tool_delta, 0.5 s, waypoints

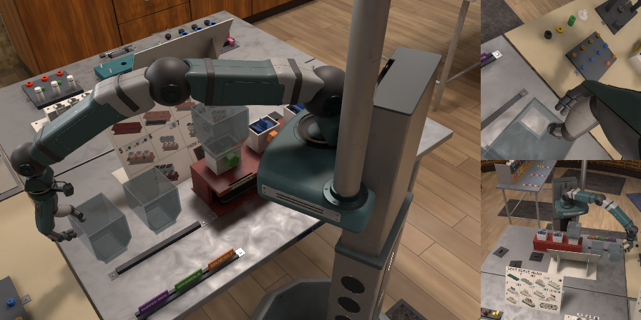R -449 875 758, 43 81 41, -59 59 -56, 28, tips 15 25 124, 21 69 125, 4 68 125. Base. Camera 1811, -3 66 75, 100 4 0

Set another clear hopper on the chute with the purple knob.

R500508511500500500499t500500500i500500499m500500500 B501500499
